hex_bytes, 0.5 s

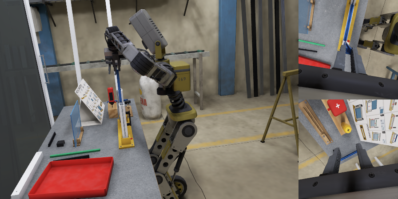R -316 373 1904, -23 97 11, -97 -23 4, 36. L -198 245 1362, -5 94 34, 99 0 14, 13. Base. Camera 1436, -2 31 95, 100 8 0

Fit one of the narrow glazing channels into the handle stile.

800800800800800800ACE7C28198BE7D07F17EFFF4800800800
